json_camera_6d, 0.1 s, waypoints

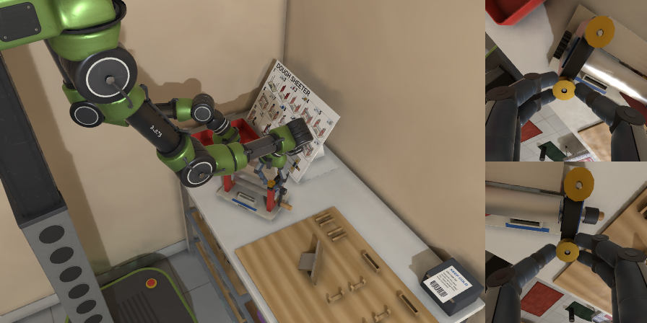R 93 67 1484, 0 73 69, 95 22 -23, 20, tips 0 -19 146, 12 18 146, -12 19 147. L -52 4 1551, 0 73 69, 99 10 -11, 18, tips 0 17 145, 12 -17 146, -12 -18 147. Base. Camera 1223, 0 -73 -69
{"right": {"position": [0.093, 0.067, 1.484], "rotation": [0.319, -0.652, 0.688, 0.948, 0.216, -0.235], "gripper": 0.020, "thumb": [0.000, -0.019, 0.146], "index": [0.012, 0.018, 0.146], "middle": [-0.012, 0.019, 0.147]}, "left": {"position": [-0.052, 0.004, 1.551], "rotation": [0.150, -0.679, 0.719, 0.989, 0.100, -0.112], "gripper": 0.018, "thumb": [0.000, 0.017, 0.145], "index": [0.012, -0.017, 0.146], "middle": [-0.012, -0.018, 0.147]}, "base": [0.000, 0.000, 0.000]}

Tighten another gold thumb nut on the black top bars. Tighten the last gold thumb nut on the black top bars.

{"right": {"position": [0.094, 0.067, 1.484], "rotation": [0.555, -0.574, 0.602, 0.832, 0.381, -0.404], "gripper": 0.016, "thumb": [0.000, -0.015, 0.144], "index": [0.012, 0.017, 0.145], "middle": [-0.012, 0.016, 0.145]}, "left": {"position": [-0.052, 0.004, 1.552], "rotation": [0.402, -0.629, 0.666, 0.916, 0.275, -0.293], "gripper": 0.002, "thumb": [0.000, 0.006, 0.141], "index": [0.012, -0.010, 0.144], "middle": [-0.012, -0.009, 0.143]}, "base": [0.000, 0.000, 0.000]}
